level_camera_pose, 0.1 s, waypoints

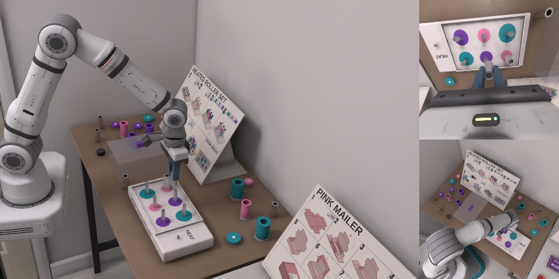R -64 932 1188, -1 100 1, -44 -1 90, 19. Base. Camera 1085, 3 56 83, 100 -5 0
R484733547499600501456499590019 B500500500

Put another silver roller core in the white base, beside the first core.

R486734545500600500456500590000
